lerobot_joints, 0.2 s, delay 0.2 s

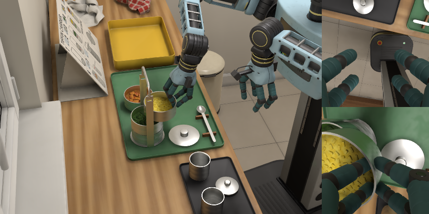R joints 109 31 -107 103 -92 77 80, 505 -93 150, 27 -5 -96, -95 13 -27, 0, tips 18 -9 130, 19 5 130, -19 5 130, -19 -8 131. L joints 131 50 -100 115 -57 98 -25, 375 166 304, 0 0 -100, 0 -100 0, 43, tips 19 30 131, 19 -30 131, -19 -30 131, -19 30 131. Torso joints 632. Base. Camera 1036 994 1151, -31 -70 -65, -91 40 0
{"right_j1.pos": 108.9, "right_j2.pos": 30.7, "right_j3.pos": -107.3, "right_j4.pos": 103.5, "right_j5.pos": -92.0, "right_j6.pos": 76.7, "right_j7.pos": 80.3, "right_grip.pos": 0, "right_thumb_x.pos": 18.2, "right_thumb_y.pos": -8.7, "right_thumb_z.pos": 130.2, "right_index_x.pos": 18.6, "right_index_y.pos": 5.2, "right_index_z.pos": 130.3, "right_middle_x.pos": -18.6, "right_middle_y.pos": 5.3, "right_middle_z.pos": 130.1, "right_ring_x.pos": -18.6, "right_ring_y.pos": -7.7, "right_ring_z.pos": 130.7, "left_j1.pos": 130.8, "left_j2.pos": 49.5, "left_j3.pos": -100.3, "left_j4.pos": 114.6, "left_j5.pos": -57.5, "left_j6.pos": 98.4, "left_j7.pos": -24.9, "left_grip.pos": 39, "left_thumb_x.pos": 18.6, "left_thumb_y.pos": 30.0, "left_thumb_z.pos": 131.1, "left_index_x.pos": 18.6, "left_index_y.pos": -29.7, "left_index_z.pos": 131.2, "left_middle_x.pos": -18.6, "left_middle_y.pos": -29.7, "left_middle_z.pos": 131.2, "left_ring_x.pos": -18.6, "left_ring_y.pos": 29.7, "left_ring_z.pos": 131.1, "t1.pos": 631.6, "forward.pos": 0.0, "left.pos": 0.0, "turn_left.pos": 0.0}

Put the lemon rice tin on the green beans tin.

{"right_j1.pos": 106.4, "right_j2.pos": 29.6, "right_j3.pos": -107.8, "right_j4.pos": 95.1, "right_j5.pos": -94.4, "right_j6.pos": 73.8, "right_j7.pos": 74.3, "right_grip.pos": 0, "right_thumb_x.pos": 19.2, "right_thumb_y.pos": 14.2, "right_thumb_z.pos": 117.3, "right_index_x.pos": 18.6, "right_index_y.pos": -28.4, "right_index_z.pos": 106.4, "right_middle_x.pos": -18.6, "right_middle_y.pos": -25.5, "right_middle_z.pos": 107.2, "right_ring_x.pos": -18.6, "right_ring_y.pos": 28.2, "right_ring_z.pos": 103.8, "left_j1.pos": 130.9, "left_j2.pos": 49.6, "left_j3.pos": -100.2, "left_j4.pos": 114.6, "left_j5.pos": -57.4, "left_j6.pos": 98.4, "left_j7.pos": -24.9, "left_grip.pos": 39, "left_thumb_x.pos": 18.6, "left_thumb_y.pos": 29.6, "left_thumb_z.pos": 131.4, "left_index_x.pos": 18.6, "left_index_y.pos": -29.8, "left_index_z.pos": 131.5, "left_middle_x.pos": -18.6, "left_middle_y.pos": -29.8, "left_middle_z.pos": 131.5, "left_ring_x.pos": -18.6, "left_ring_y.pos": 29.9, "left_ring_z.pos": 131.5, "t1.pos": 631.7, "forward.pos": -0.1, "left.pos": -0.2, "turn_left.pos": 0.0}
